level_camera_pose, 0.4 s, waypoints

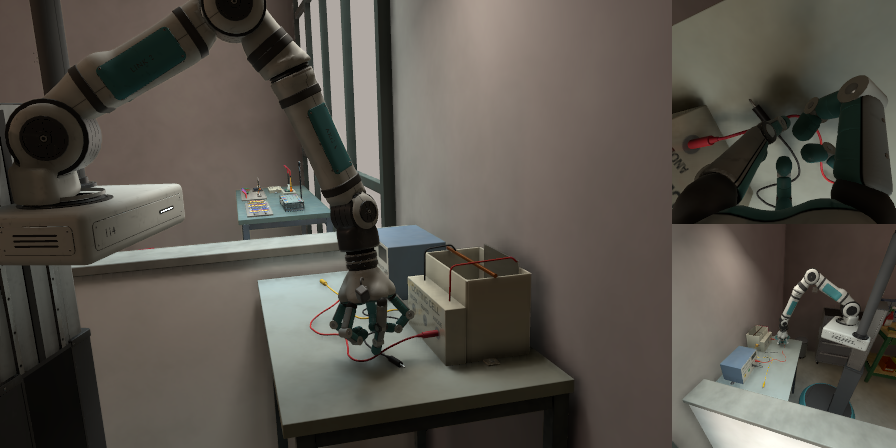R 51 429 920, 11 98 -17, -50 20 84, 20, tips 0 0 146, 26 -8 108, 16 22 108, -16 22 108, -26 -8 108. Base. Camera 464, -1 20 98, 100 5 0
R513607480511598483450520584020t500500500i500500500m500500500r500500500l500500500 B500500500

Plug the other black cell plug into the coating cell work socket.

R518607486511598483450520584020t500500499i500499501
